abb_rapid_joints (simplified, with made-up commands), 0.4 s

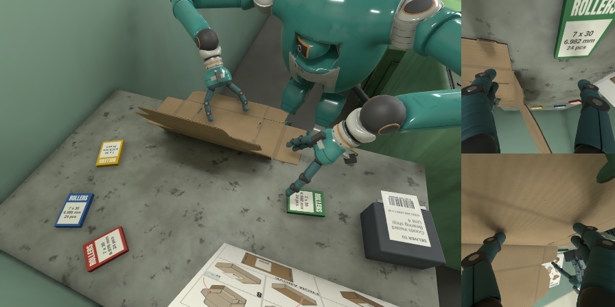R joints 71 88 -47 132 -103 43 108, 478 -148 824, 37 56 -74, -77 63 9, 109, tips 0 -63 146, 12 63 147, -12 63 147. L joints 103 77 -68 104 -80 55 72, 584 143 868, 27 -48 -83, 92 39 7, 126, tips 0 75 145, 12 -74 146, -12 -74 146. Torso joints 352. Base. Camera 920 217 1378, -45 -37 -81, -58 81 -5
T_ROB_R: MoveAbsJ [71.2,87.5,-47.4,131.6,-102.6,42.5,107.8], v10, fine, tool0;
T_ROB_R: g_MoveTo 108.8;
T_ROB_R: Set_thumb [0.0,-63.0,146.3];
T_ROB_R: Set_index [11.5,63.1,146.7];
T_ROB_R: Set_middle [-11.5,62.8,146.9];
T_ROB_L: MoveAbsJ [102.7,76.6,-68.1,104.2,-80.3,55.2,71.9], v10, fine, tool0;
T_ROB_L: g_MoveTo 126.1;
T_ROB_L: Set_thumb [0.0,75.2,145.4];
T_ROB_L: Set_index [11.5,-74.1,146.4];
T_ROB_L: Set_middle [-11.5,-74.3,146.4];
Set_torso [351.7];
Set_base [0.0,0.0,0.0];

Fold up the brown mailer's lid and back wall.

T_ROB_R: MoveAbsJ [73.5,89.8,-45.0,127.3,-89.7,43.8,95.3], v80, fine, tool0;
T_ROB_R: g_MoveTo 92.4;
T_ROB_R: Set_thumb [0.0,-51.4,146.8];
T_ROB_R: Set_index [11.5,54.1,147.7];
T_ROB_R: Set_middle [-11.5,53.8,147.9];
T_ROB_L: MoveAbsJ [111.9,68.9,-69.3,109.9,-82.0,66.3,66.5], v300, fine, tool0;
T_ROB_L: Set_thumb [0.0,75.1,145.4];
T_ROB_L: Set_index [11.5,-73.8,146.6];
T_ROB_L: Set_middle [-11.5,-74.6,146.2];
Set_torso [347.7];
